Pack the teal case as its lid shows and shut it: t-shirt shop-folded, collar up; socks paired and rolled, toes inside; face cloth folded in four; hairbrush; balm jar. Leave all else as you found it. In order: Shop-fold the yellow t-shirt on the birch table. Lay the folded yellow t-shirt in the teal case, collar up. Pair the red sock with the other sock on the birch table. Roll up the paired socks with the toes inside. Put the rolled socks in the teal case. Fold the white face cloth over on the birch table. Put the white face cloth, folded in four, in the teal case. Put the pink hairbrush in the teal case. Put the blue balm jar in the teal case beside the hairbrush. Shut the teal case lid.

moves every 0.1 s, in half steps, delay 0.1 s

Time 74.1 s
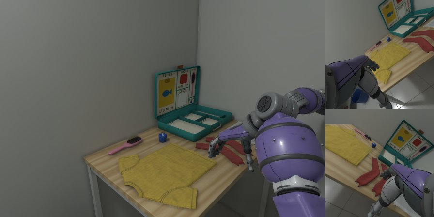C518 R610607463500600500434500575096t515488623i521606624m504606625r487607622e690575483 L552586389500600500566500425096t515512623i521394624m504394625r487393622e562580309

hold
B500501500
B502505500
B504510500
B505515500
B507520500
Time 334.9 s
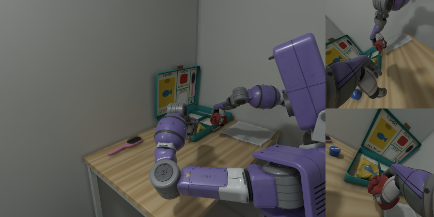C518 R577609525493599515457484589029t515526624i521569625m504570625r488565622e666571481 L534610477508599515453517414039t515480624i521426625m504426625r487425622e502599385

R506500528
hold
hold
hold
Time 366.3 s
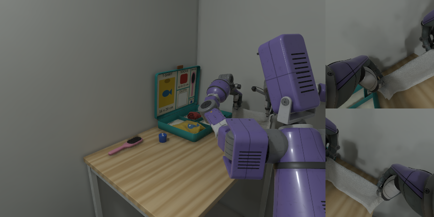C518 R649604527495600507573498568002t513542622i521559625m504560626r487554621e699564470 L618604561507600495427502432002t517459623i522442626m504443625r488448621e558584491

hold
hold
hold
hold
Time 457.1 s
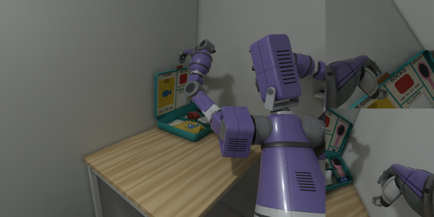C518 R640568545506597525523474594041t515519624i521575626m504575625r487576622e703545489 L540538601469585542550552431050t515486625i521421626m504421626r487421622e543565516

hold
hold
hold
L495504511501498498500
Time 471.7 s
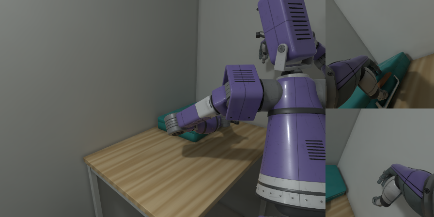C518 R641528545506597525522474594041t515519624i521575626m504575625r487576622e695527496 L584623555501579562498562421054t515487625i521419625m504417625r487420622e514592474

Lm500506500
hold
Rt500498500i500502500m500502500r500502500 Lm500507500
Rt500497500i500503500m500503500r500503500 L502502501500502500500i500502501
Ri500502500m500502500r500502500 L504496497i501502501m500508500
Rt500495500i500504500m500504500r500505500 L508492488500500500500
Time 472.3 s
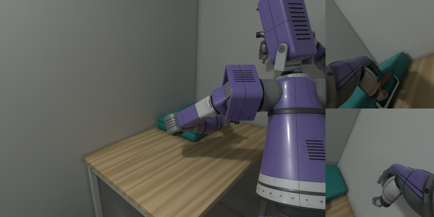C518 R641528545506597525522474594045t515517624i521577626m504577625r487577621e695527496 L584623555501579562498562421053t515487625i520420625m504418626r487420622e514592474

Rt500498500i500502500m500502500r500502500 L513488479t500501500i500499500m501503500r500498500
Rt500494500i500506500m500506500r500506500 L516486472496500500500i500497500m501499500
Rt500498500i500502500m501502500r500502500 L515486470492500498500m500495500e501496507
Rt500493500i500506500m501506500r500506500 L511484479491500500500t500503500i500497500m499493500r500497500
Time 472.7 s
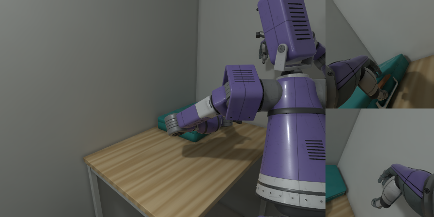C518 R641528545506597525522474594055t515512624i521582626m504582625r487583622e695527496 L587620550501580560498560420052t515488625i521419626m505423625r487418622e515592475

Rt500498500i500502500m500502500r500502500 L506482492491500500500t500502500m499495500r500499500
Rt500493500i500507500m500507500r500506500 L504480496491500500500t500504500i500496500m500495500r500496500
Rt500498500i500502500m500502500r500502500 L503478495489500499500i500497500r500498500
Rt500493500i500507500m500507500r500507500 L502474496488500501500t501505500i500496500m500495500r500495500
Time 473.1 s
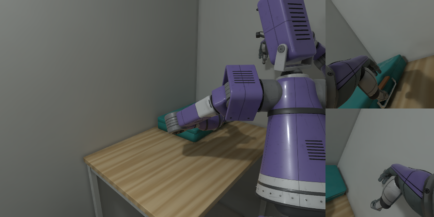C518 R640528545506597525522474594066t515506625i521588626m504588625r487588622e695527496 L589616547501584554498554416060t514491625i521415626m504416625r487415622e515591477

Rt500497500i500503500m500503500r500503500 L503472495488500501500m500497500r500497500
Rt500492500i500507500m500507500r500507500 L503468495488500501500t500505500i500495500m500495500r500495500
Rt500496500i500503500m500503500r500503500 L500464496487500500500
Rt500493500i500507500m500507500r500508500 L499460497487500500500t500505500i500495500m500495500r500495500
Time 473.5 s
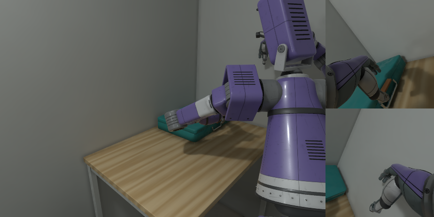C518 R640528545506597525522474594077t515501625i521593626m504593626r487593622e695527496 L589611546501588548498548412069t515495625i521411626m504411625r487411622e515589480

Rt500497500i500504500m500504500r500504500 L497456496487500500500
Rt500493499i500507499m500507500r500507500 L496454498487500500500t500506500i500495500m500494500r500494500e501470525
Rt500496500i500503500m500504500r500503500 L496450498487500500500m500496500
Rt500494499i500505499m500507500r500507500 L496450498487500500500t500505500i500494500m500494500r501495500
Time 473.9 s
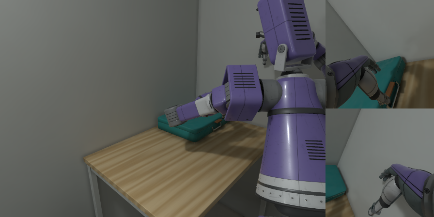C518 R640528545506597525522474594091t515494624i521600626m504600626r487600622e695527496 L588602545501592539498539408080t515501625i521406626m504406626r487405622e515584484

Rt500496499 L496448496488500501500t500504500r501496500
L496448496488500501500t500504500i500496500m500495500r500495500
L495450497488500501500t500504499i500497499m500496500r500496500
L495452497488500501500t500504499i500497499m500496500r500496500
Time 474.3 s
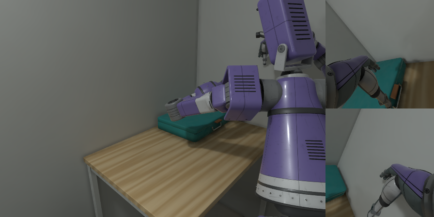C518 R640528545506597525522474594096t515488623i522605624m504606626r487607622e695527496 L588591544501595530498530405093t515507625i521399626m504399626r488399622e517578490

L495452497491500500500
L495456497493500501500t500502499i500497499m500497499r500497499
L495460497493500501500m500498500e507474517
L498474499r500499500e504480511
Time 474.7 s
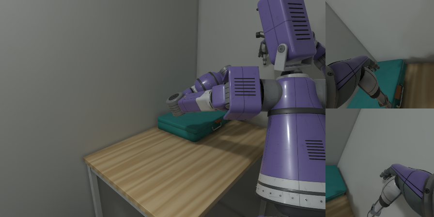C518 R640528545506597525522474594096t515488623i522605624m504606626r487607622e695527496 L586580543500597522497522403096t515511623i521395624m504394625r488394622e519572495

L500492500498500499500
L500500500
hold
hold
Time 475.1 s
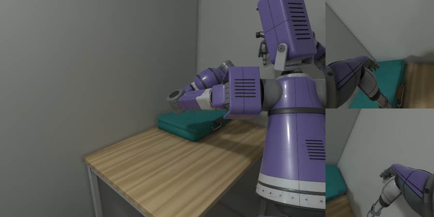C518 R640528545506597525522474594096t515488623i522605624m504606626r487607622e695526496 L586577543501598521497521402096t515512623i521394624m504394626r488393622e519571496

hold
hold
hold
hold
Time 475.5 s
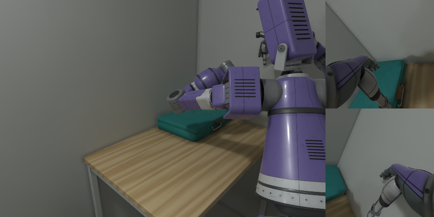C518 R641528545506597525522474594096t515488623i522605624m504606626r487607622e695526496 L586577543501598521497521402096t515512623i521394624m504394626r488393622e519571496

hold
hold
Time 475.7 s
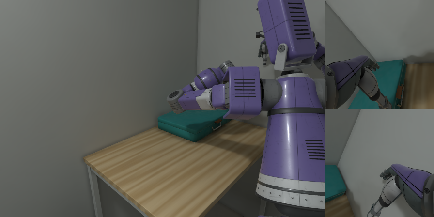C518 R640528545506597525522474594096t515488623i522605624m504606626r487607622e695526496 L586577543501598521497521402096t515512623i521394624m504394626r488393622e519571496

hold
hold
hold
hold
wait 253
done
